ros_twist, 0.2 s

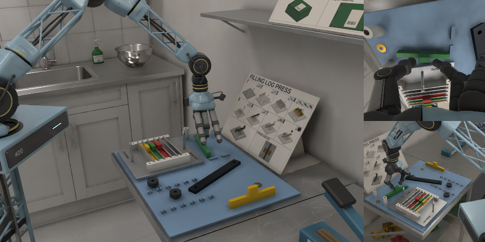R 618 456 886, 2 -4 -100, 46 -88 5, 41, tips 0 -33 175, 30 125 157, 0 31 178, -30 123 159. Camera 896 -881 1489, -24 90 -37, 97 24 -4

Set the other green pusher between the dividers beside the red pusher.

twist: {linear: {x: -0.002, y: 0.000, z: -0.042}, angular: {x: 0.00, y: 0.00, z: 0.00}}
gripper: {position: 0.041}
thumb: {thumb_x: 0.000, thumb_y: 0.000, thumb_z: 0.000}
index: {index_x: 0.000, index_y: 0.000, index_z: 0.000}
middle: {middle_x: 0.000, middle_y: 0.000, middle_z: 0.000}
ring: {ring_x: 0.000, ring_y: 0.000, ring_z: 0.000}
